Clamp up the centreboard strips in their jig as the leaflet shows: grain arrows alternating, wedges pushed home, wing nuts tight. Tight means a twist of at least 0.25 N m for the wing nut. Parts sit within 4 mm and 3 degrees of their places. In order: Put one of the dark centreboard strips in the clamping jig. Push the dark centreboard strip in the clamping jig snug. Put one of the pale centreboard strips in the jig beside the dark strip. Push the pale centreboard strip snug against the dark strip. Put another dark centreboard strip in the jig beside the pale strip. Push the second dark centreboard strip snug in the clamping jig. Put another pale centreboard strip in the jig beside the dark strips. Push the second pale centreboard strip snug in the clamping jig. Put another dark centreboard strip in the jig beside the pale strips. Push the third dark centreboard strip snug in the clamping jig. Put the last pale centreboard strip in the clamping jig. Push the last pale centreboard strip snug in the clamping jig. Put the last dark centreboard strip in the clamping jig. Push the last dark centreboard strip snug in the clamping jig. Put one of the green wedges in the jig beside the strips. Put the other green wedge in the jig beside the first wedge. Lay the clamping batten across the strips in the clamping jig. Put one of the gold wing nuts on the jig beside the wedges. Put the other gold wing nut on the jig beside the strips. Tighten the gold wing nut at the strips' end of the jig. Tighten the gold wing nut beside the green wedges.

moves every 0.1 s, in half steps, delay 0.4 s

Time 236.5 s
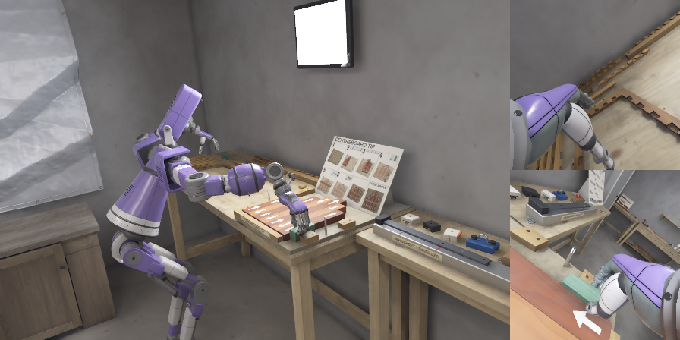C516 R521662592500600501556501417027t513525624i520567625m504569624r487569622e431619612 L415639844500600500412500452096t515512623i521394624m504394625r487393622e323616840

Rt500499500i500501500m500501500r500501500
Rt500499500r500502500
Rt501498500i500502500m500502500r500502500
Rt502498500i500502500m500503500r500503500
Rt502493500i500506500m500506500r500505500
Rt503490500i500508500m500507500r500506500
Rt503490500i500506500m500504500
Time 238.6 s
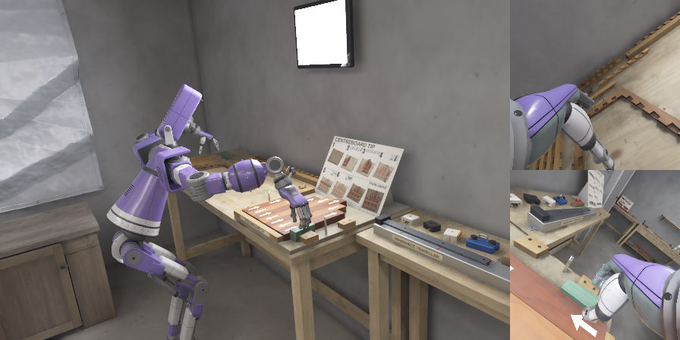C516 R522654593501600501557501418047t516515625i520577625m504577625r487578622e433618612 L416639844500600500412500452096t515512623i521394624m504394625r487393622e323616840

hold
R500500500
hold
B503504500
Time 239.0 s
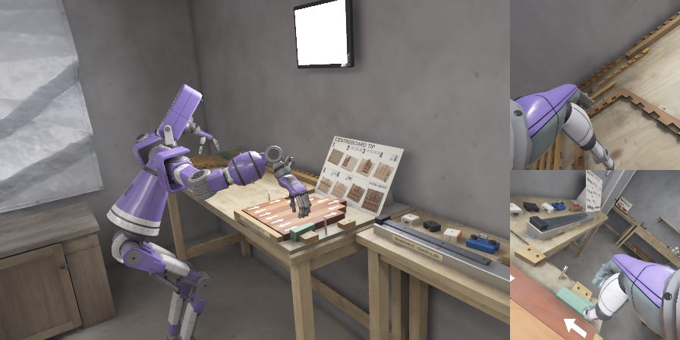C516 R522645593500600500557500418046t515516625i520577625m504577625r487578622e435617613 L416639844500600500412500452096t515512623i521394624m504394625r487393622e323616840

B508511500
B515520500
B520526500
B524531500
B526534500
B526534500
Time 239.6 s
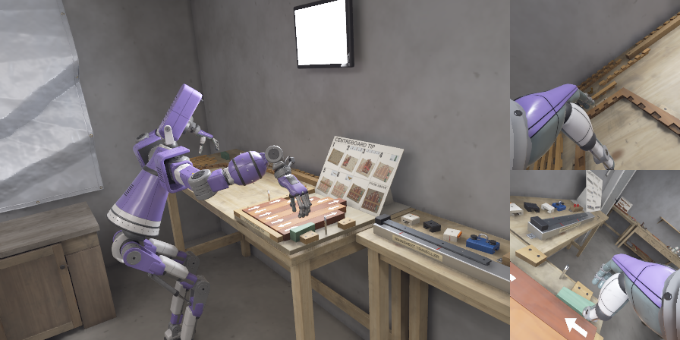C516 R522646595500600501557501418046t515516625i520577625m504577625r487578622e435617616 L416638846500600500412500452096t515512623i521394624m504394625r487393622e324616842

B524531500
B520526500
B515520501
B510514501
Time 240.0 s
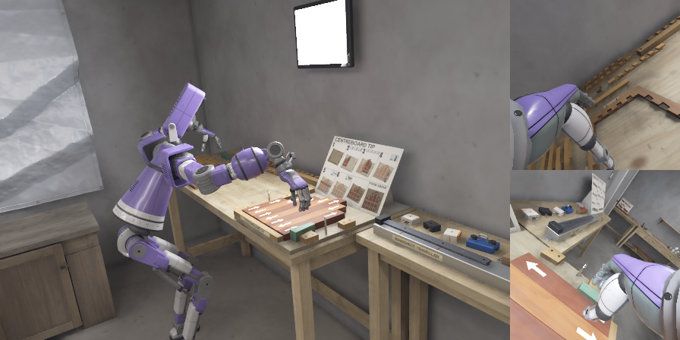C516 R525645610500600500557500418046t515516625i520577625m504577625r487578622e438617630 L418639861500600500412500452096t515512623i521394624m504394625r487393622e326616857

hold
hold
hold
hold
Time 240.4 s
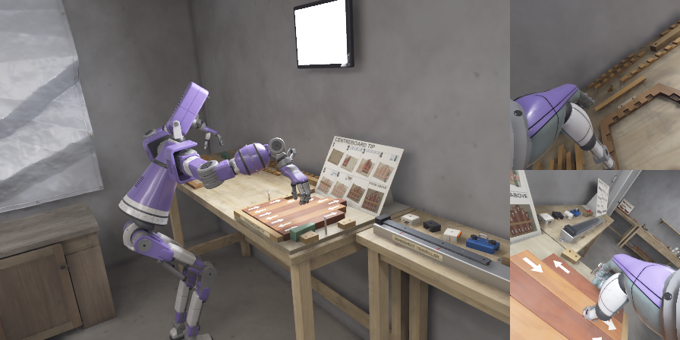C516 R527645625500600500557500418046t515516625i520577625m504577625r487578622e440617645 L420639876500600500412500452096t515512623i521394624m504394625r487393622e328616871

hold
hold
hold
L501500504m500501500r500501500
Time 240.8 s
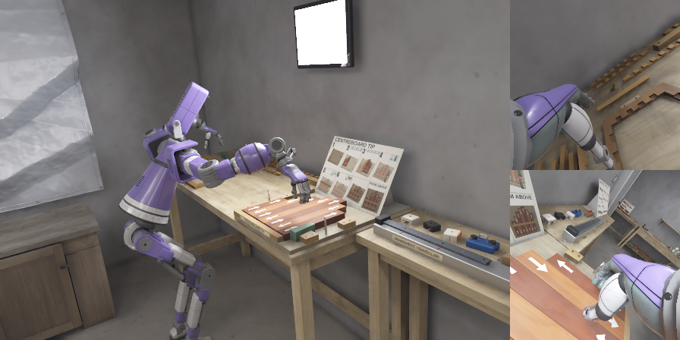C516 R527645626500600500557500418046t515516625i520577625m504577625r487578622e440617646 L420639877500600500412500452096t515512623i521394624m504394625r487393622e328616873

L504506528500502500500t500494501i500506501m500506500r500506500
L508512557t500489501i500511501m500512500r500512500
L515518591500504500500t500489501i500512501m500512500r500512500
L518522613500506500500t500488500i500512500m500512500r500512500
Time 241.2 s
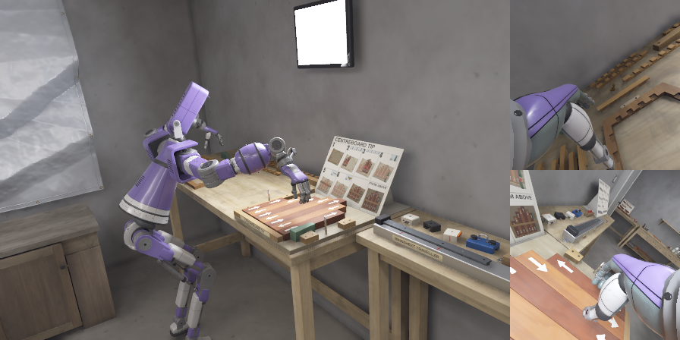C516 R527645626500600500557500418046t515516625i520577625m504577625r487578622e440617646 L420639877500600500412500452096t515512623i521394624m504394625r487393622e328616873

L520524622500508500500t500488500i500511500m500512500r500512500
L521526628502506500500t500488500i500511500m500512500r500512500
L521526628502506500500t500487500i500511500m500512500r500512500
L520524624502506498500t500496500i500502500m500501500r500505500
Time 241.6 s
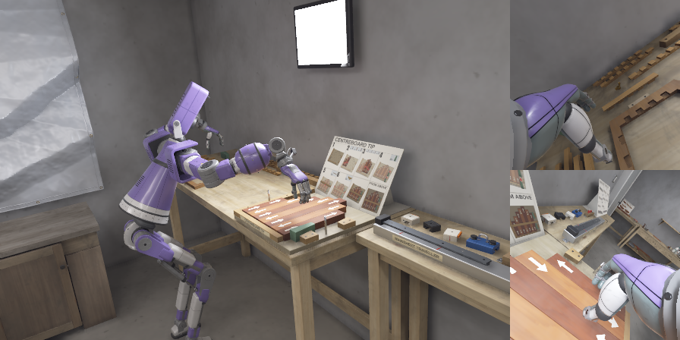C516 R527645626500600500557500418046t515516625i520577625m504577625r487578622e440617646 L422641888500600500411500454083t515502624i521405626m504404625r488404622e329616874

L520524624502506498500t500487498i500507499m500503499r500504500
L519526620502506500500t500499500i500503500m500503500r500502500e587492516
L517528592504504499500t500496500i500504500m500503500
L511526559504502499500t501487498i500509499m500507499
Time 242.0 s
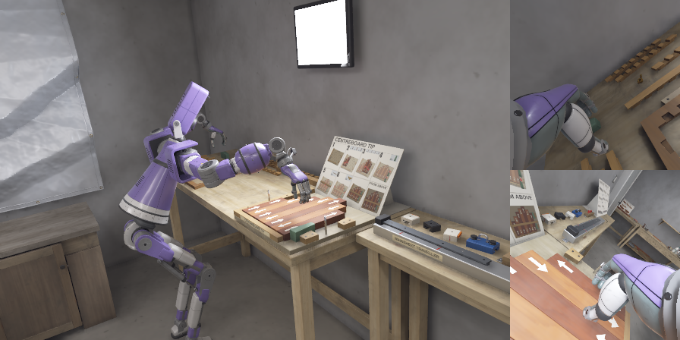C516 R527645626500600500557500418046t515516625i520577625m504577625r487578622e440617646 L426646913499600499409499458055t515488624i521419626m504419625r488419622e338616877

L504528528t500499500i500501500m500501500
L501522510t500504500i500498500
L500514502
hold
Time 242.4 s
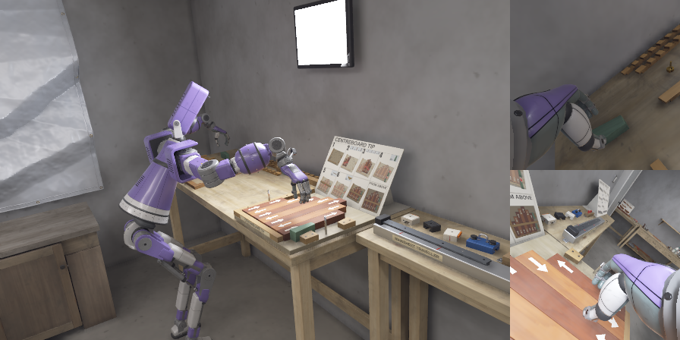C516 R527645627500600500557500418046t515516625i520577625m504577625r487578622e440617646 L430651936500600499408499462044t515482624i521424625m504422625r488423622e354615880

hold
hold
L502516500500502500500
L502534500
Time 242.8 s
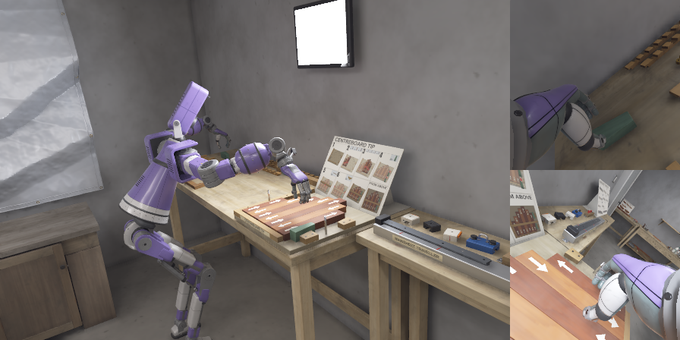C516 R527645626500600500557500418046t515516625i520577625m504577625r487578622e440617646 L431656940500600500407500462042t515481624i521424625m504424625r488423622e357616880

L500544500
L500540500
L500532500
L500524500
L500512500
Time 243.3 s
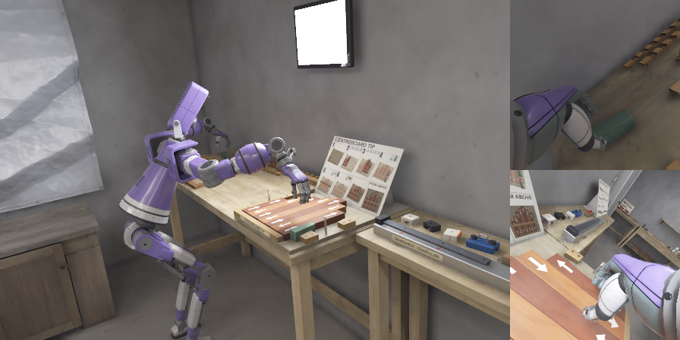C516 R527645626500600500557500418046t515516625i520577625m504577625r487578622e440617646 L431659940500600500407500463044t515483624i521424625m504424625r488423622e357617880

hold
hold
Lt500498500i500502500m500502500r500503500
Lt500492500i500508500m500508500r500509500
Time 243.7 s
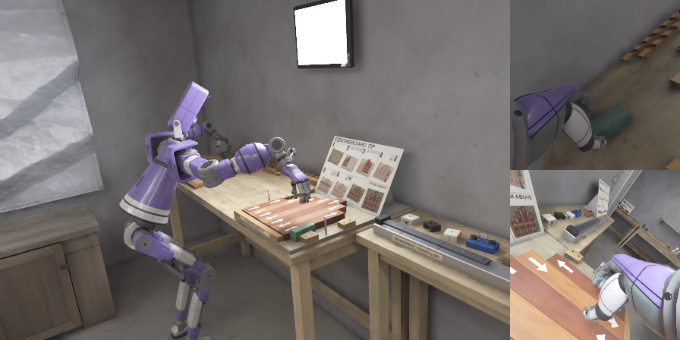C516 R527645626500600500557500418046t515516625i520577625m504577625r487578622e440617646 L431666940500600500407500463044t515483624i521424625m504424625r488423622e357620880

Lt500488500i500512500m500512500r500512500
Li500511500m500511500r500507500
Lt500497499i500501499m500500499r500502499
Lt501484496i500505498m500500498r500503499
Lt502473491i499510496m500503497r500504499
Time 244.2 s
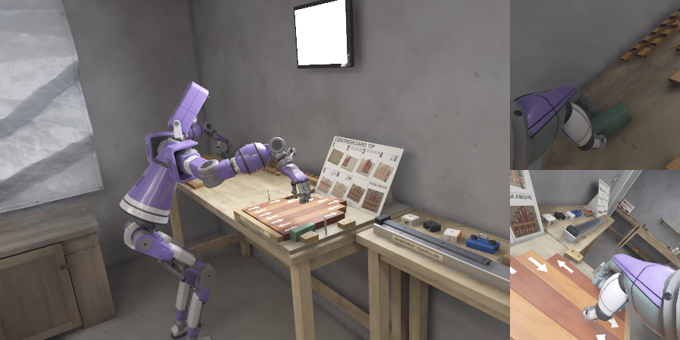C516 R527645626500600500557500418046t515516625i520577625m504577625r487578622e440617646 L431667940500600500407500463035t515478624i521428625m504428625r488428622e357620880

Lt502473491i499513496m500506498r500504499
L500500500t501473491i499516495m500509498r501505499
Li500517495
hold
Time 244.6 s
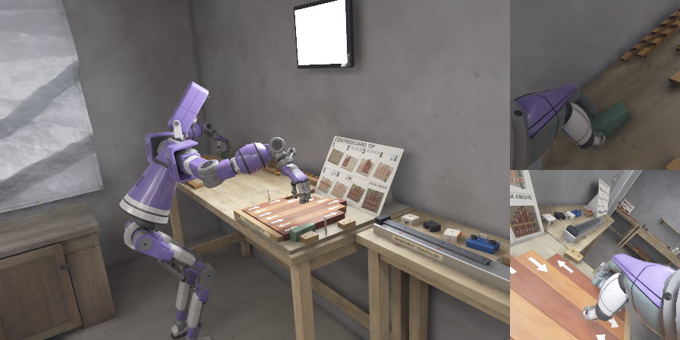C516 R527645626500600500557500418046t515516625i520577625m504577625r487578622e440617646 L431667940500600500407500463029t516475624i521432625m504431625r487431622e357620880

hold
L500496500
L500476500
L500452500
L500424500
L500406500
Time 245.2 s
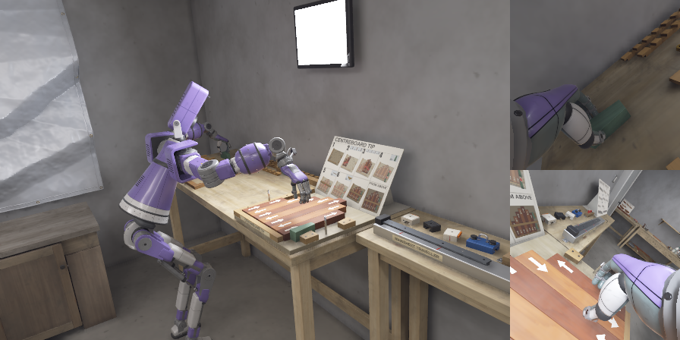C516 R527645626500600500557500418046t515516625i520577625m504577625r487578622e440617646 L431667940500600500407500463027t517474624i521432625m504432625r488432622e357620880

Re500500502 L500406498e514460498
L500418500t499473491
L500438500
L500460500
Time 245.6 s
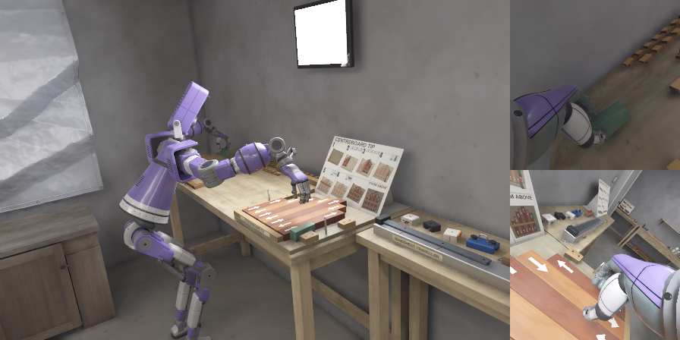C516 R527645626500600500557500418046t515516625i520577625m504577625r487578622e440617646 L431658940500600500407500463027t516474624i521432625m504432625r488432622e358617880

L500480500
hold
hold
hold
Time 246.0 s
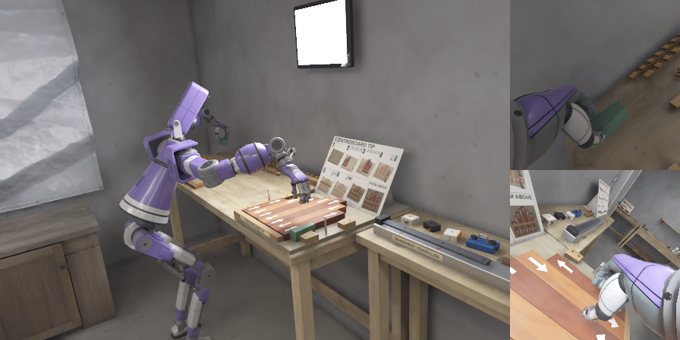C516 R527645626500600500557500418046t515516625i520577625m504577625r487578622e440617646 L431641940500600500407500463028t516474624i521432625m504432625r488432622e361610879

hold
B500498500
B499496500
B499494500
B499493500
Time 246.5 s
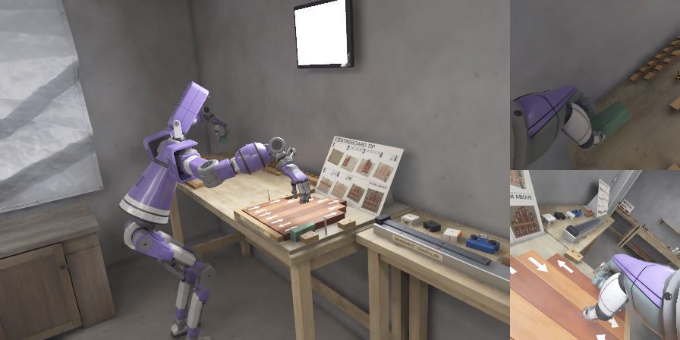C516 R527645626500600500557500418046t515516625i520577625m504577625r487578622e440617646 L431639940500600500407500463028t516474624i521432625m504432625r488432622e362609879

B499491500
B499489500
B499487500
B499485500
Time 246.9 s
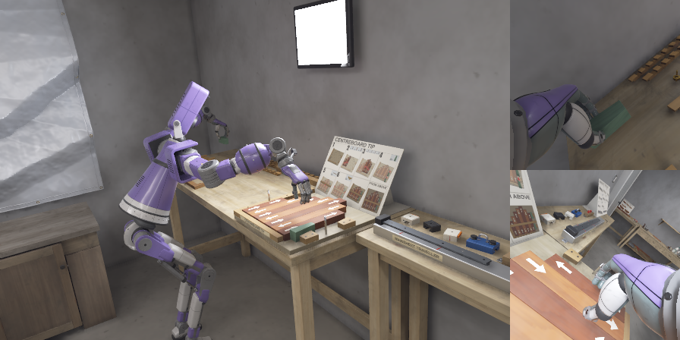C516 R528645625500600500557500418046t515516625i520577625m504577625r487578622e440617645 L431639938500600500407500463028t516474624i521432625m504432625r488432622e362609878

B498483500
B498481500
Lt498473491 B498479500
B498478500
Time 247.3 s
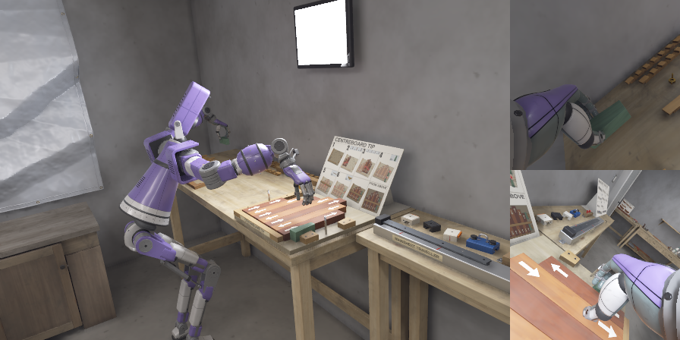C516 R530645621500600500557500418046t515516625i520577625m504577625r487578622e442617641 L433639934500600500407500463028t516474624i521432625m504432625r488432622e364609874

B498476500
B497475500
B497474500
B497472500
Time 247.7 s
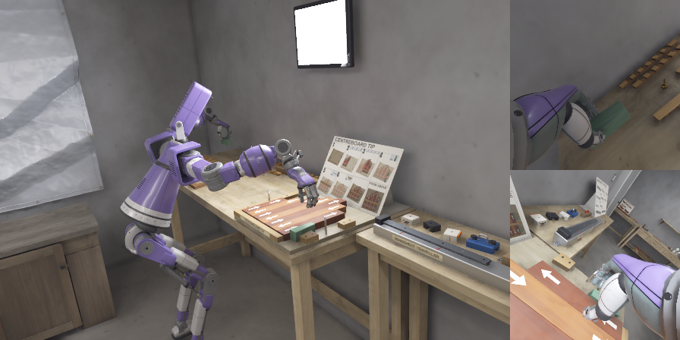C516 R533645613500600500557500418046t515516625i520577625m504577625r487578622e445617634 L436639927500600500407500463028t515474624i521432625m504432625r488432622e367609867

B497470500
B497469499
B497468499
B497467500
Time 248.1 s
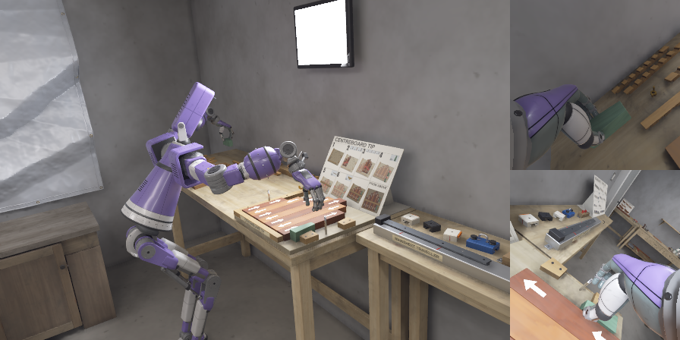C516 R537645603500600500557500418046t515516625i520577625m504577625r487578622e449617625 L440639917500600500407500463028t515475624i521433625m504432625r488431622e371609858

B497465500
Li500515496m501508497 B496464500
B496463500
B496462500
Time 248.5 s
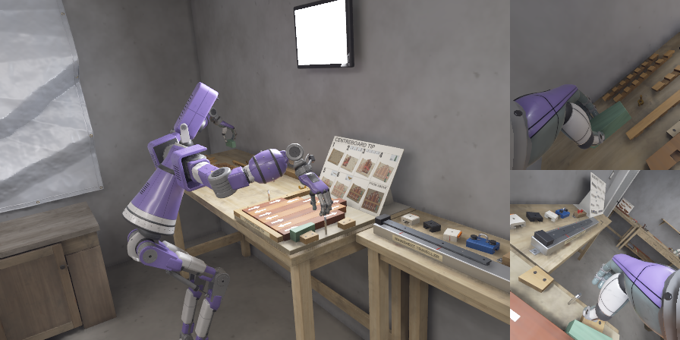C516 R542645591500600500557500418046t515516625i520577625m504577625r487578622e454617613 L446639905500600500407500463028t515475624i521433625m504432625r488431622e376609846

B496461500
B496461500
B496460500
B496458500
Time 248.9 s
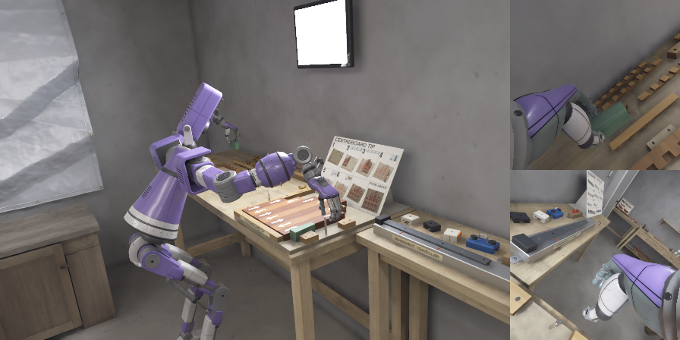C516 R548645578500600500557500418046t515516625i520577625m504577625r487578622e460617600 L451639891500600500407500463028t515475624i521433625m504432625r488431622e382609833

Lt501472491i499514496r500506498 B496458500
B496458500
B496458499
B496458499
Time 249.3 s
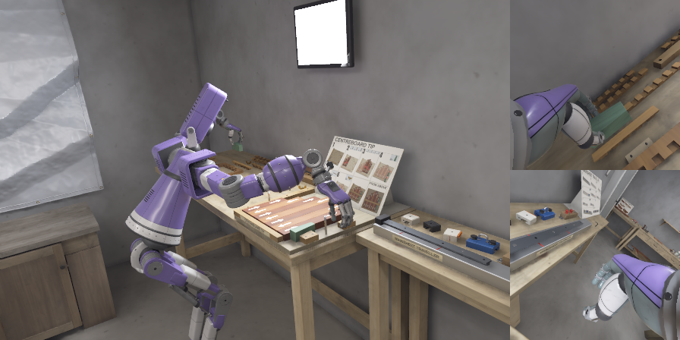C516 R554645562500600500557500418046t515516625i520577625m504577625r487578622e466617584 L458639876500600500407500463028t515475624i521433625m504432625r488431622e388609817

B496457500
B496456500
B495456500
B495456500
